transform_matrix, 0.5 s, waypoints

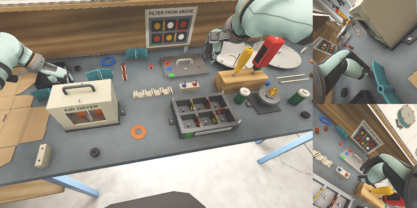R 508 -261 1052, 0 0 -100, 100 -8 0, 14, tips 12 26 105, 20 52 105, 5 52 105. L 615 249 885, 0 0 -100, 0 100 0, 0, tips 13 -30 105, 14 -43 106, 5 -37 62. Base. Head -10 46. Camera 143 -15 1350, 58 -13 -81, -18 -98 2
right matrix: 0.081 0.997 0.000 0.508 0.997 -0.081 0.003 -0.261 0.002 -0.001 -1.000 1.052; gripper: 0.014; thumb: 0.012 0.026 0.105; index: 0.020 0.052 0.105; middle: 0.005 0.052 0.105
left matrix: -1.000 -0.003 -0.001 0.615 -0.003 1.000 0.002 0.249 0.001 0.002 -1.000 0.885; gripper: 0.000; thumb: 0.013 -0.030 0.105; index: 0.014 -0.043 0.106; middle: 0.005 -0.037 0.062
base: 0.000 0.000 0.000
head: -0.183 0.801

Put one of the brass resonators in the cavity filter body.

right matrix: 0.081 0.997 0.000 0.508 0.997 -0.081 0.002 -0.260 0.002 -0.001 -1.000 1.052
left matrix: -1.000 -0.003 -0.001 0.615 -0.003 1.000 0.002 0.250 0.001 0.002 -1.000 0.884; gripper: 0.018; thumb: 0.013 -0.019 0.105; index: 0.013 -0.060 0.106; middle: 0.005 -0.037 0.063
base: -0.001 0.000 0.000
